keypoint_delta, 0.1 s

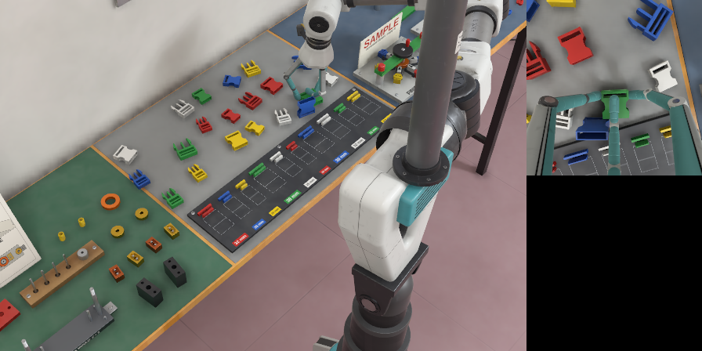R 102 1346 1428, -6 99 11, 100 6 -4, 39, tips 0 -30 200, 27 16 200, 14 -8 183. Camera 1362, -1 76 65, 100 1 0

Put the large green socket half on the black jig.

R491474482515500497485498500t500510498i487484495m500500500
